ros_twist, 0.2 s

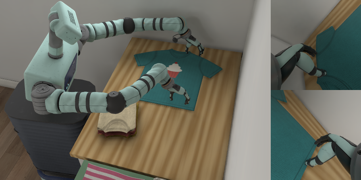R 669 22 40, 0 0 -100, 99 -14 0, 60, tips 13 3 105, 18 76 105, 4 76 105. L 722 392 39, 0 0 -100, -99 14 0, 60, tips 13 -3 104, 18 -76 105, 4 -76 105. Base. Camera 724 -1027 1211, -17 67 -72, 98 18 -7

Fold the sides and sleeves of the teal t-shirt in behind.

right_twist: {linear: {x: 0.003, y: 0.001, z: -0.051}, angular: {x: 0.00, y: 0.00, z: 0.00}}
right_gripper: {position: 0.060}
right_thumb: {thumb_x: 0.000, thumb_y: 0.000, thumb_z: 0.000}
right_index: {index_x: 0.000, index_y: 0.000, index_z: 0.000}
right_middle: {middle_x: 0.000, middle_y: 0.000, middle_z: 0.000}
left_twist: {linear: {x: 0.002, y: -0.002, z: -0.049}, angular: {x: 0.00, y: 0.00, z: 0.00}}
left_gripper: {position: 0.060}
left_thumb: {thumb_x: 0.000, thumb_y: 0.000, thumb_z: 0.000}
left_index: {index_x: 0.000, index_y: 0.000, index_z: 0.000}
left_middle: {middle_x: 0.000, middle_y: 0.000, middle_z: 0.000}
cmd_vel: {linear: {x: 0.000, y: 0.000}, angular: {z: 0.00}}
